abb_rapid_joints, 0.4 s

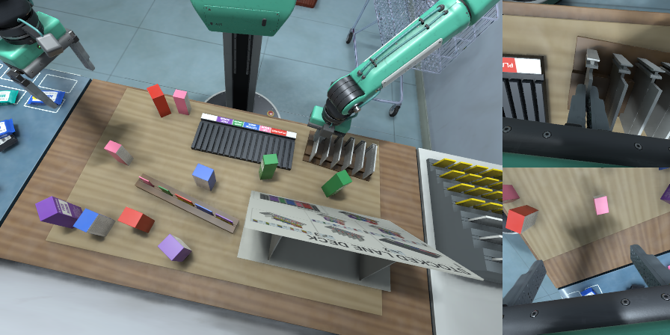R joints 113 65 -93 108 -75 103 -23, 514 -365 298, -1 0 -100, 92 -38 -1, 110. L joints -52 138 29 122 100 -49 45, 476 273 71, 0 0 -100, 28 96 0, 3. Torso joints 638. Base. Camera 876 19 728, -39 5 -92, -3 100 7
T_ROB_R: MoveAbsJ [112.5,65.0,-93.1,108.5,-75.2,103.3,-22.6], vmax, fine, tool0;
T_ROB_R: g_MoveTo 110.0;
T_ROB_L: MoveAbsJ [-51.7,138.1,28.8,122.1,99.8,-48.6,45.0], vmax, fine, tool0;
T_ROB_L: g_MoveTo 3.5;
Set_torso [637.9];
Set_base [0.0,0.0,0.0];

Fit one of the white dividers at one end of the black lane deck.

T_ROB_R: MoveAbsJ [112.5,65.1,-93.1,108.5,-75.2,103.3,-22.6], vmax, fine, tool0;
T_ROB_L: MoveAbsJ [-50.5,137.7,29.0,122.5,100.9,-49.5,44.4], vmax, fine, tool0;
T_ROB_L: g_MoveTo 0.3;
Set_base [0.0,0.1,0.0];
